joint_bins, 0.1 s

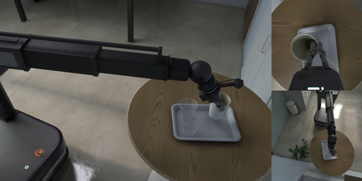R joints -16 227 207 6 -57 -3, 1027 292 816, 50 23 -84, 32 -95 -7, 4. Torso joints 480. Camera 1007 -377 1492, -31 64 -71, 90 44 0

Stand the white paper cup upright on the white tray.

128 128 128 128 128 128 0 120
